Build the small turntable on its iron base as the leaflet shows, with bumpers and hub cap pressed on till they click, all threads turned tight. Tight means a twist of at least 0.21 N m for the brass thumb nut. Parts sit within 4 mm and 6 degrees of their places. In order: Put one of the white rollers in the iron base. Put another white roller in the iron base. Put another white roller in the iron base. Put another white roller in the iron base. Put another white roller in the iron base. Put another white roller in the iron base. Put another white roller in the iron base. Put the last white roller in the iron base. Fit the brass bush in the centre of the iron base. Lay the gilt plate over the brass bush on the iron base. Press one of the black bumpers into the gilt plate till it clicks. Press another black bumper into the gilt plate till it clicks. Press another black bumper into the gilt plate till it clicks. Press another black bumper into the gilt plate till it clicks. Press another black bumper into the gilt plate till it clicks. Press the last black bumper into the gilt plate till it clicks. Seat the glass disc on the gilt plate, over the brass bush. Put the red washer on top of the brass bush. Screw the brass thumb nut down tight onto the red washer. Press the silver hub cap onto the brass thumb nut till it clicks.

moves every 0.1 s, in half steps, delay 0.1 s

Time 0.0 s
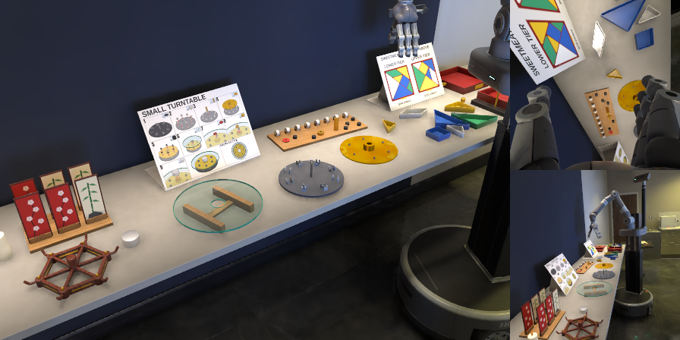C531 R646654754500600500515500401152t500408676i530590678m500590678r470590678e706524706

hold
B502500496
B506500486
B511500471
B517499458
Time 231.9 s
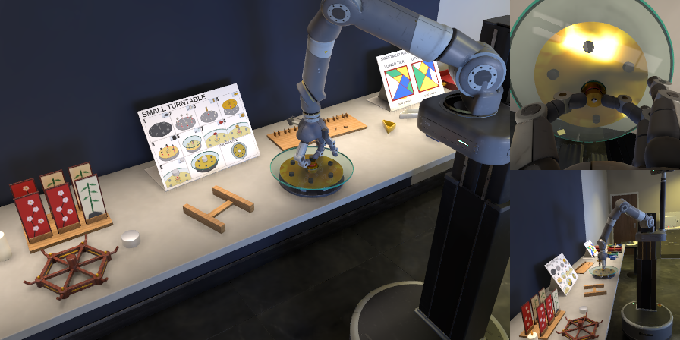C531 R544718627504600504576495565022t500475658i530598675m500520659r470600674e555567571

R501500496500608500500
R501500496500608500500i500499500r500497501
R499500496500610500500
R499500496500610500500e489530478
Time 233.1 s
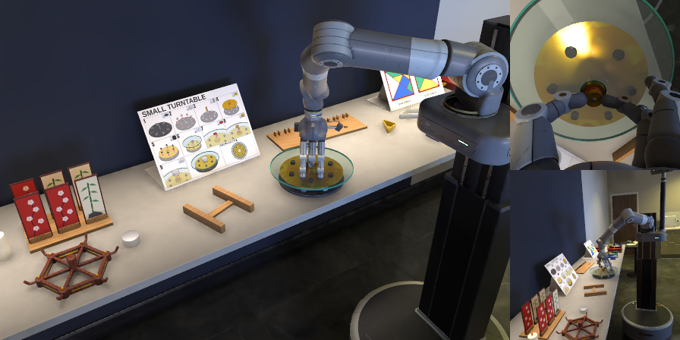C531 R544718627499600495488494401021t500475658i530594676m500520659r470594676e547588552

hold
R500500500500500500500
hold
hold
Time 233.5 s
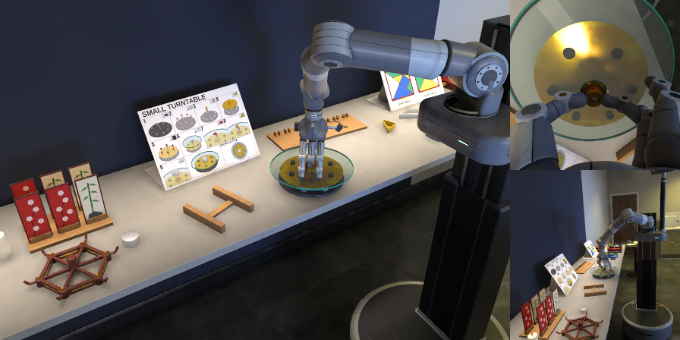C531 R544718627498600495486494401022t500475658i530594676m500520659r470594676e547588552

hold
R500500500500500500500
hold
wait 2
R498500498500492500500t500513493m500479489
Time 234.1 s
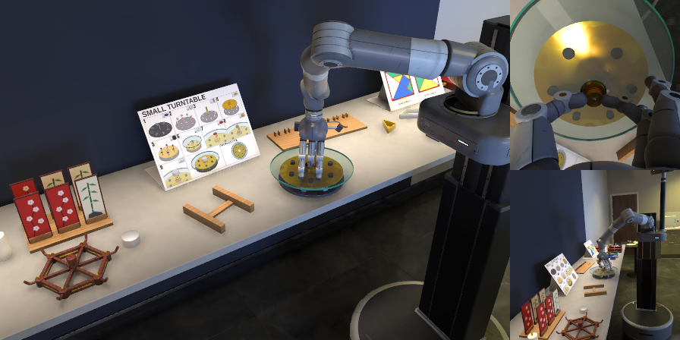C531 R544718627498600495485494401022t500475658i530594676m500520659r470594676e547588552

R497500496500484498500t500504498m500493497
R497500496500480498500t500499500m500501500
R498500498500476500500t500498500m500502500
R498502498500460500500t500497500m500503500
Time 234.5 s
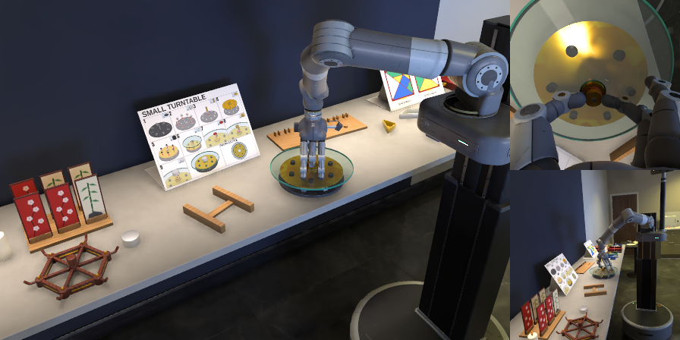C531 R544718626499600494495494400025t500473658i530594676m500521660r470594676e547588553

R500502498500442500500t500496500i500502499m500505500r500502499
R504500499500420500500t500496500i500516492m500506500r500515492
R504500501502402498500i500520489m500504500r500520489
R502500502502396500500t500501500r500517490
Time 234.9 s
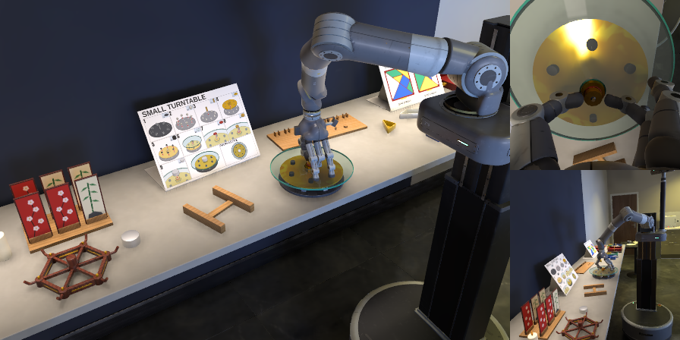C531 R544718626502600495545494411034t500469658i530603672m500526660r470602672e548584556

R502500502500394500500i500516489r500514490
R502498502502394500500r500512491
R500498502502396500500i500508493r500509493
R500500502500396498500i500503497r500505496
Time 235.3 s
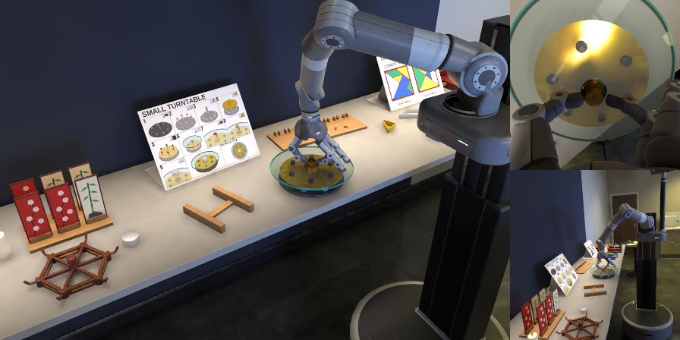C531 R544718627505600499596495472034t500470658i530622659m500527660r470622659e550578560

R500500500500396498500i500502498
R500500502500394500500i500503497
R500498500500394500500
R500498500500396500500i500505496
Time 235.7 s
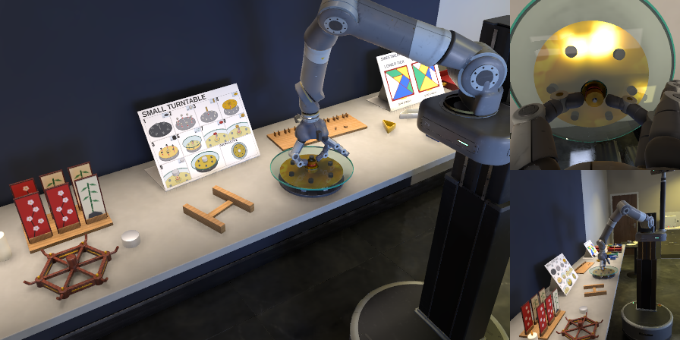C531 R544718627505600503586494550034t500470658i530621661m500527660r470624657e553571567

R500500500500396500500i500503497
R500500502500396500500i500504496
R498500502500396500500
R498500500500396500500
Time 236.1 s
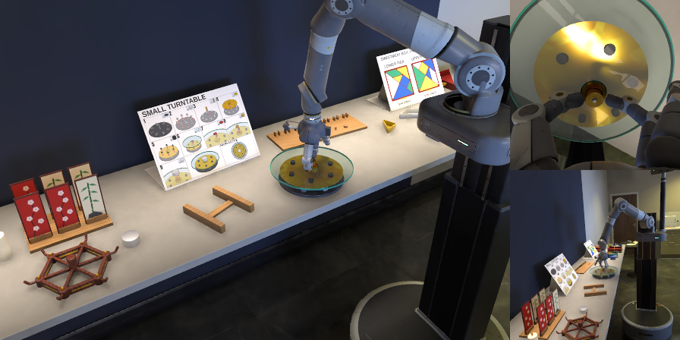C531 R544718627501600506523494597034t500470658i530624658m500527660r470624657e559563578

R500498498500396500500
R500498498500396500500
R498498500500396500500
R500500500500396500500
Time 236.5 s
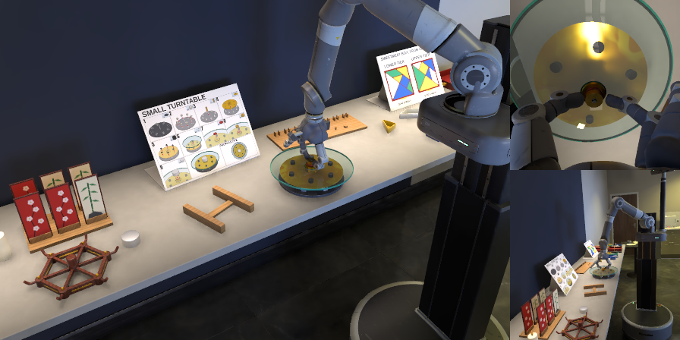C531 R543718627497600506445493583034t500470658i530625657m500527660r470624657e566558591

R500500500500396500500
R500500498498396500500
R500500498498396500500
R502500500500396500500
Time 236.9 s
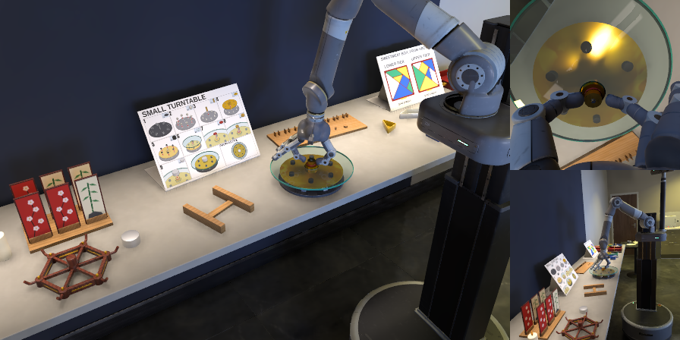C531 R543718627493600501402493516034t500470658i530625656m500527660r470624657e574556603

R502500500500404500500
R500500498500442500500
R500500500500482500500
hold
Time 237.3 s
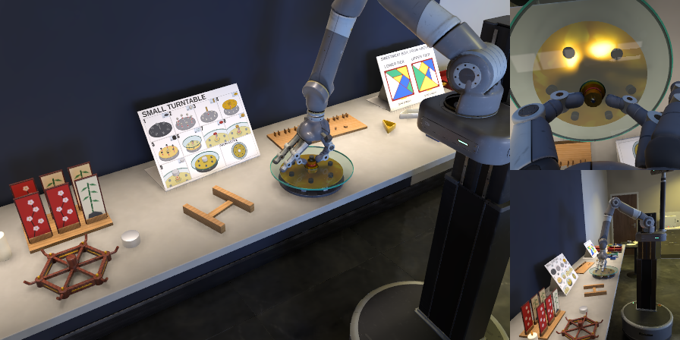C531 R543718627494600498408493460034t500470658i530625656m500527660r470624657e580557611

hold
R500500500500504500500t500504500m500496500
R500500500500508500500t500505500m500495500
R500500500500510500500t500501500m500495500
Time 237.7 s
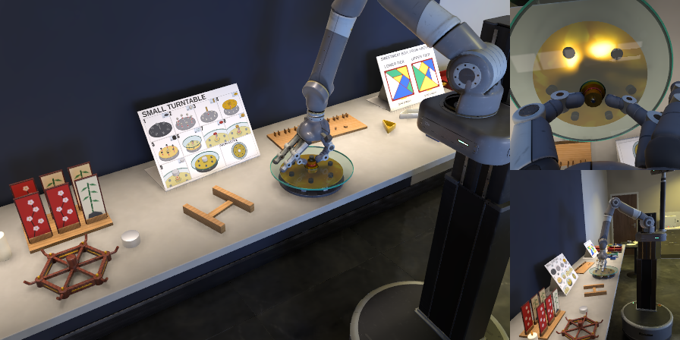C531 R543718627494600498408493462031t500471658i530625656m500526660r470624657e580557611

R498500500500512500500t500499499m500495500
R498500498500520500500m500495500
R500500498500534500500t500503498i500499501m500496498
R500500500500562500500t500511495i500494505m500486492r500495504
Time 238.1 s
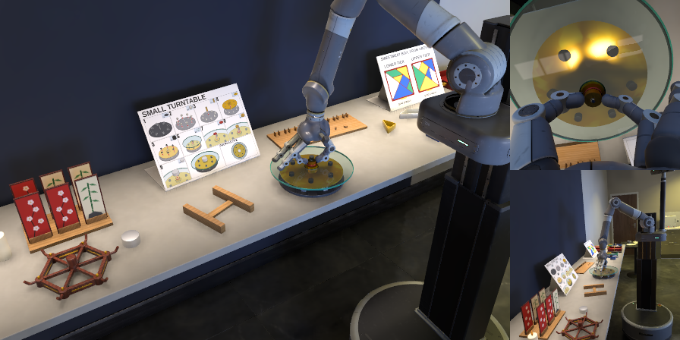C531 R543718627494600499403493475027t500471658i530625656m500521660r470624657e579557610

R500500502500586500500t500518492i500493506m500476485r500493506
R500498500500596500500t500519491i500492506m500473483r500493506
R500498500500598500500t500520491i500492506m500472484r500492506
R500498500500598500500i500492506r500492506
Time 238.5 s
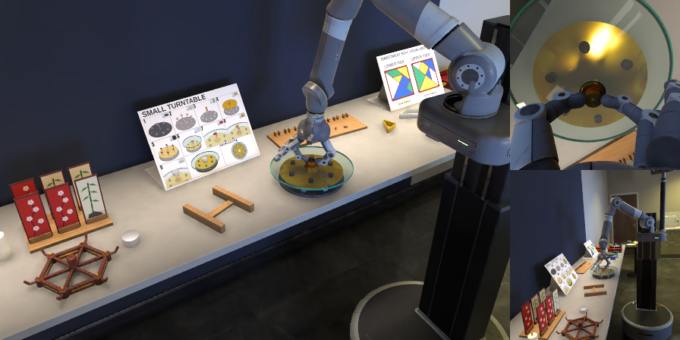C531 R543718627494600503408494539023t500473657i530617663m500519659r470618663e574557603

R502498500500598500500i500492505m500472483r500492506
R502500500500598500500t500519490i500492505r500492505
R502500500500598500500i500492505r500492505
R502500500500598500500i500492505r500494504
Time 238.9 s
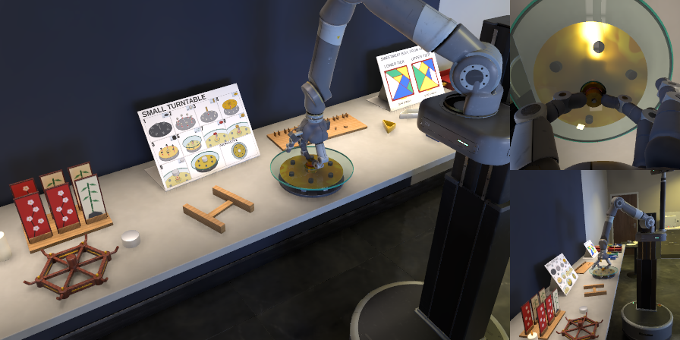C531 R543718627497600506461494592022t500474658i530607669m500520659r470607670e567558593

R502500500500598500500i500492505r500493504
R502500498500598500500i500491504r500496502
R502500498500590500500
R502500498500556500500i500496502r500498501
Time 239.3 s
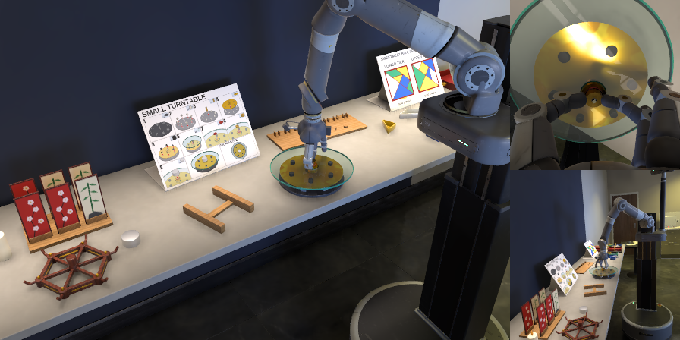C531 R544718628502600506535494593022t500474658i530597675m500520659r470600674e560562580

hold
hold
hold
R500500498500514500500
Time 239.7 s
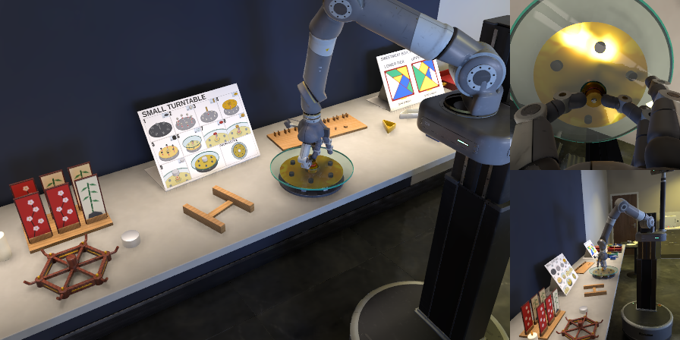C531 R544718628503600506550494586022t500474658i530595676m500520659r470599675e557564575

R502500498500528500500
R502498498500534500500
R502500498500534500500
R502500498500534500500
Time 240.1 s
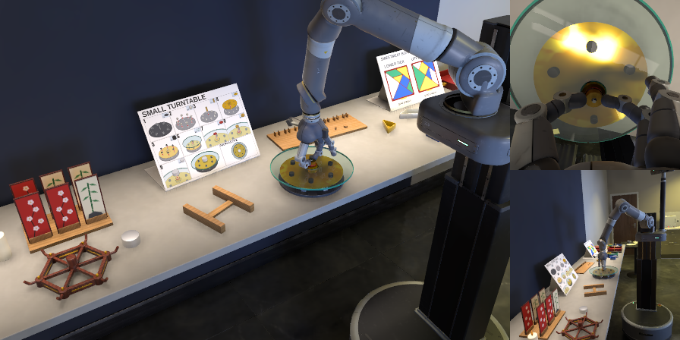C531 R544718628504600505567494574022t500474658i530595676m500520660r470599675e556566572

R501500496500534500500
R499500496500534500500
R501500496498536500500
R501500496498536500500
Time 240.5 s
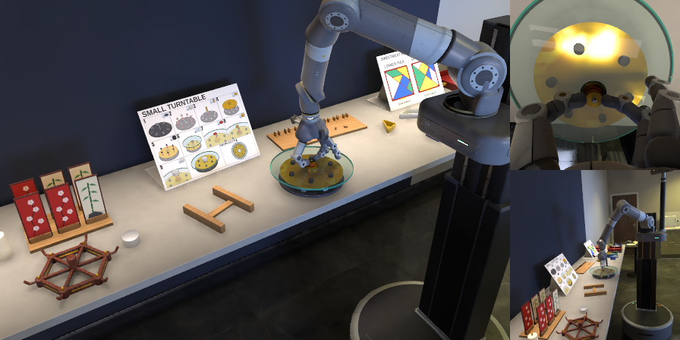C531 R544718627505600504584494555022t500475658i530595676m500520660r470599675e554569568

R501500496500534500500
R501500496500534500500
R501500496500536500500
R499500496500536500500
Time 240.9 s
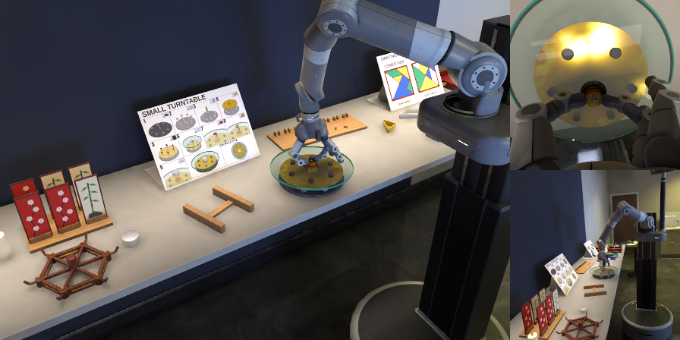C531 R544718627506600502595494531022t500474658i530595676m500520660r470599675e553571566

R499500496500534502500
R500500498500534502500
R500502498500536500500
R500502498500536500500
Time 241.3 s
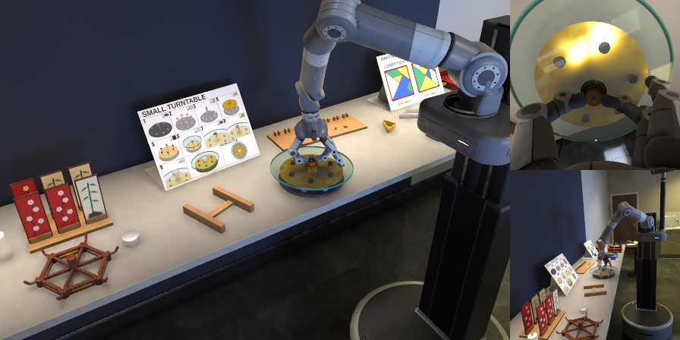C531 R544718627505600501600495505021t500475658i530595676m500520659r470599675e551574563

R499502496500536500500
R499502496500536500500
R500502498500534500500
R500502498498526500500
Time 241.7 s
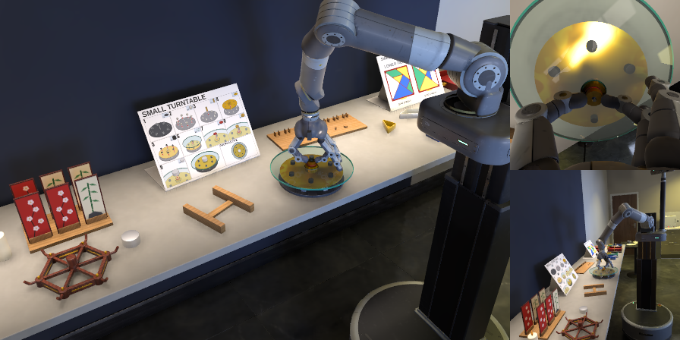C531 R544718627506600499598494479021t500475658i530595676m500520660r470599675e550576560

R500502498498518500500
R500504498500514500500
R500500500500498500500
hold
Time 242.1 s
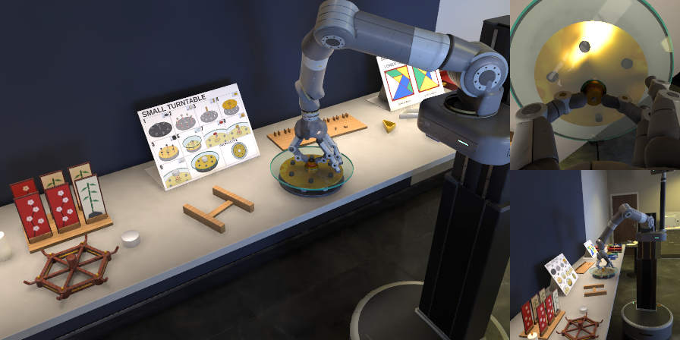C531 R544718627505600498595494469021t500475658i530595676m500520660r470599675e550578560

hold
hold
hold
R500502498500516500500
R499504496500532500500
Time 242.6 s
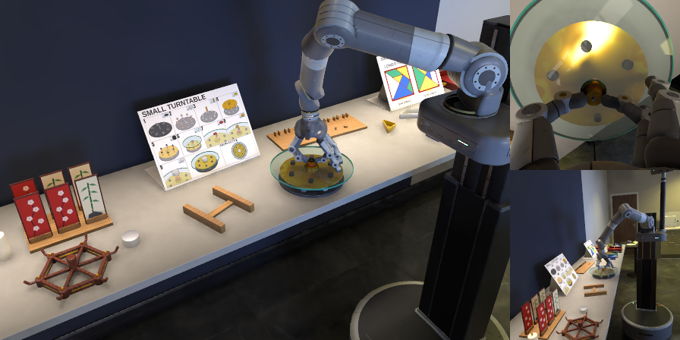C531 R544718627505600498596494472021t500475658i530595676m500520660r470599675e550577560

R499504496500538500500
R499504496500538500500
R500504498500538500500
R500504498500540500500
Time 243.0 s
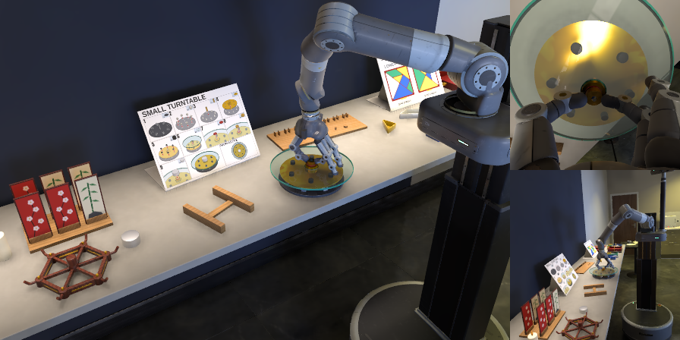C531 R544718627505600497586494450022t500475658i530595676m500520660r470599675e549579558

R500504500500538498500
R502504502500536498500
R502504502500530500500
R505504503500520500500
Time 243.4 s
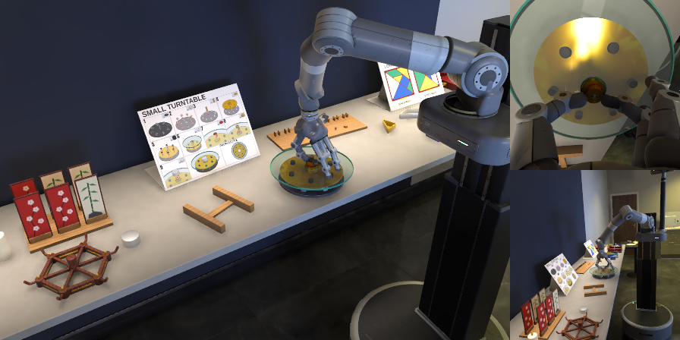C531 R543718626504600496570494429021t500475658i530595676m500520659r470599675e548582556

R505504503500512500500
hold
hold
R507504503500518500500
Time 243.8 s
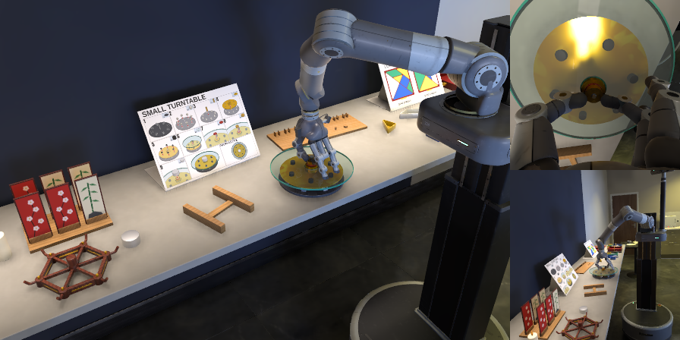C531 R543718626503600495564494423021t500475658i530595676m500519659r470599675e548582556

R507504503500532500500
R507504505500538498500
R507506503500538498500
R509506502500534500500
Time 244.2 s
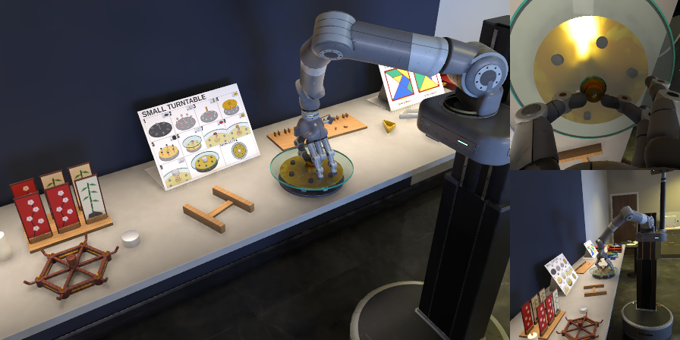C531 R543717626502600494550494413021t500475658i530595676m500520659r470599675e548584555

R513504504500526500500
R513504504500516498500
hold
hold
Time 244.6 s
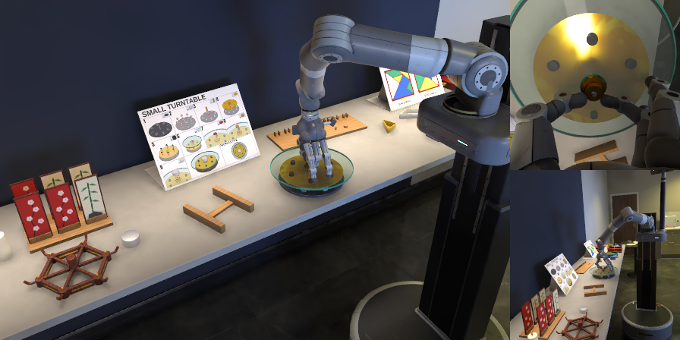C531 R542718626501600494534494406020t500475658i530595676m500519659r470599675e548585554

R515504503500516498500
R515504503500528498500
R517504503500534498500
R517504503500534498500
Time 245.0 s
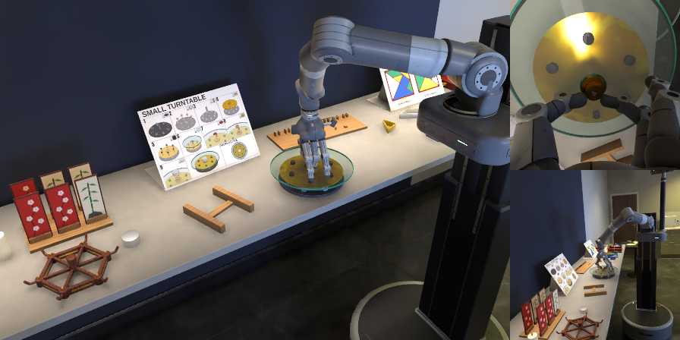C531 R541718626500600494525495403020t500475658i530595676m500519659r470599675e548586553

R521504502500528498500
R523504502500522498500
R523504502499514496500
hold
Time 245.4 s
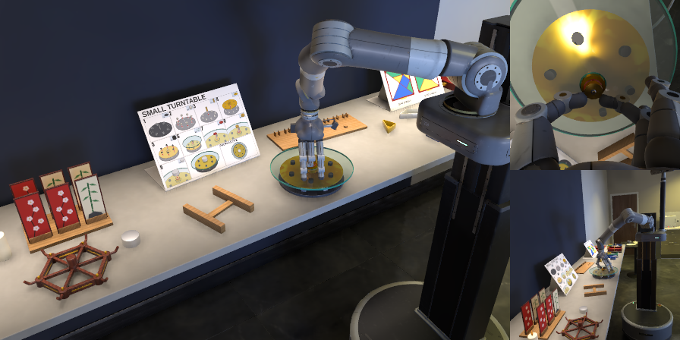C531 R541718626499600495506495400018t500475658i530595676m500516659r470599675e547587552

hold
R502498500500500500500
hold
Rt500521488m500472482r500499500
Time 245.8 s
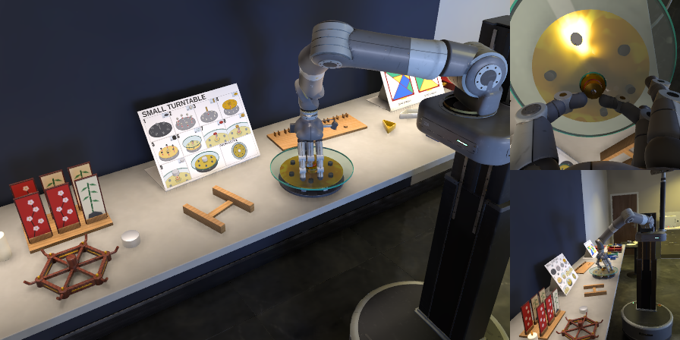C531 R540718626500600495506495400017t500475658i530595676m500516659r470599675e547588551

R515500503t500518490m500478487
Rt500518491m500487495r500499500
Rt500518491m500486494r500497501
Rt500519490m500484492
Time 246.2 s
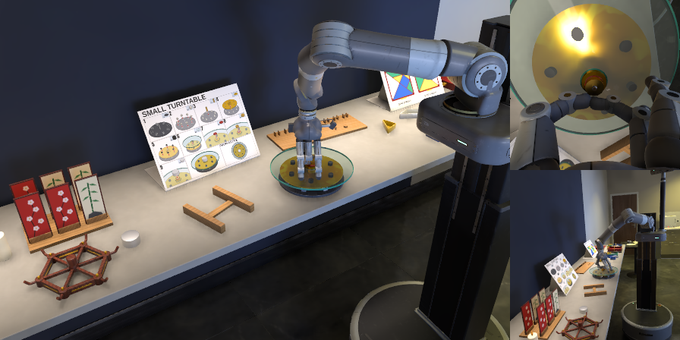C531 R539717626499600495505495400000t500482657i530595676m500501652r470597675e547588552

Rt500520489m500482490
Rt500518489i500501499m500484490r500500499
Rt500508494i500510495m500496496r500510495
Rt500494498i500517491m500516503r500517491
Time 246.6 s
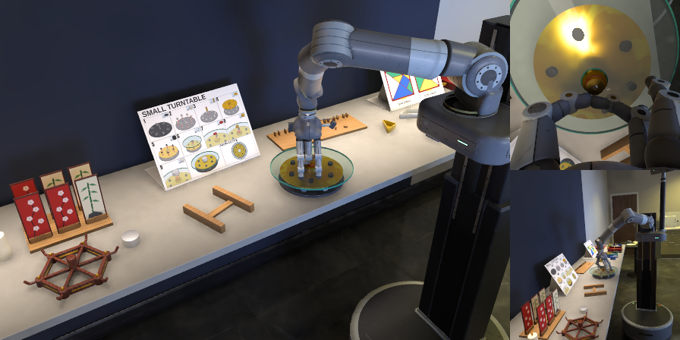C531 R539717627499600495505495400000t500484658i530595676m500501654r470595676e547588552

Rt500485500i500522487m500527506r500523486
Rt500484501i500517488m500526507r500519487
Rt500485502i500511491r500514489
Rt500494501m500506501
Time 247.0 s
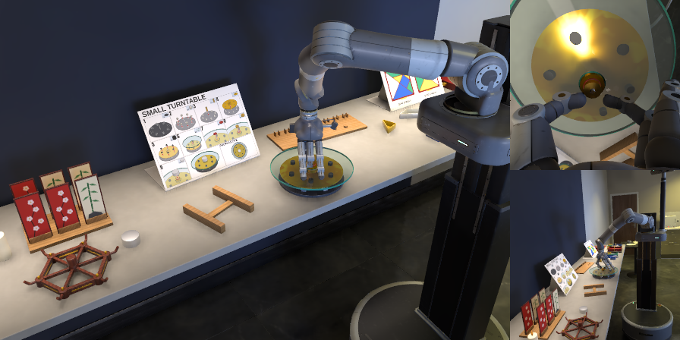C531 R541717626500600495505495400031t500471658i530618663m500526660r470620661e547588551

Rt500499500i500507494m500501500
Rt500502500
Ri500508493
Rt500502500i500504497m500499500
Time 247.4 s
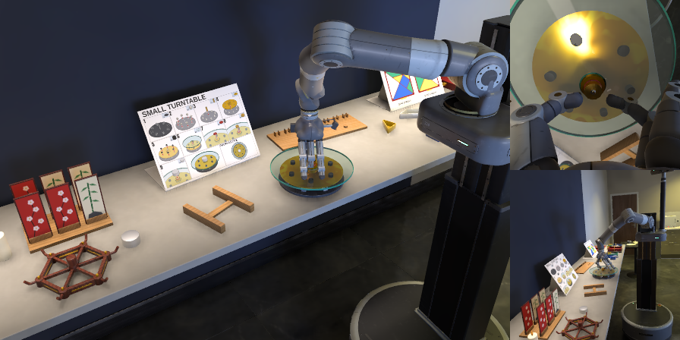C531 R541717626500600495505495400037t500468658i530622659m500529660r470625657e547588552

hold
hold
R518504500500496500500
R533506502498490498500
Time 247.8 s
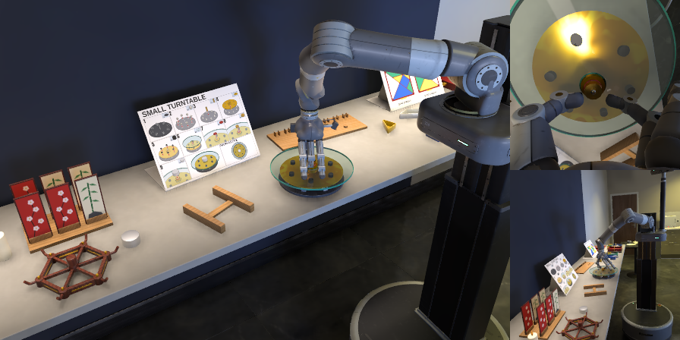C531 R541717626500600495505495400035t500470658i530625657m500528660r470625657e547588552

R529506502498482498500
R516504501498470498500
R508502500500462498500
R504500501500462500500
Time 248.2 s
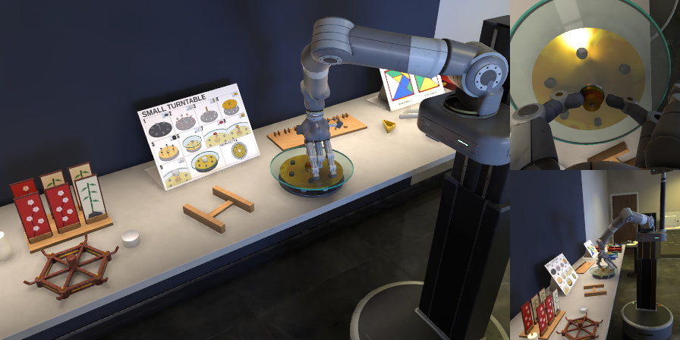C531 R547719626502600493523493403035t500470658i530625657m500528660r470625657e547586555

R502500500500476500500
Rt500501500
hold
R498500498500500500500
hold
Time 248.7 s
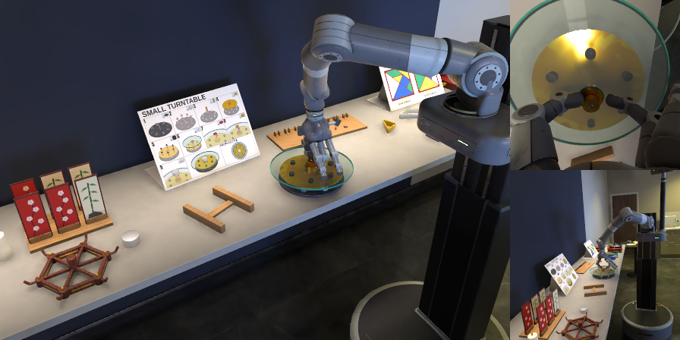C531 R547719627503600494537493407035t500469658i530625657m500528660r470625657e548585556

R493498497t500502500
R489496498
R485496499500496502500
R488498500502488502500
R492498500502476500500
